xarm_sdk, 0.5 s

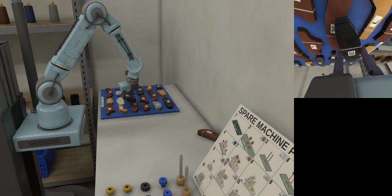R 447 177 858, -15 30 -94, -90 -43 1, 38. Base. Camera 350 -1164 1367, 13 92 -37, 99 -15 -3
arm.set_servo_cartesian([446.7, 176.6, 858.3, 179.3, 19.5, -64.5])
arm.set_gripper_position(453)
base.move(0.0, 0.0, 0.0)

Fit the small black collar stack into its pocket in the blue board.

arm.set_servo_cartesian([411.6, 257.8, 852.4, 179.7, 19.9, -87.3])
arm.set_gripper_position(334)
base.move(0.0, -0.1, 0.0)
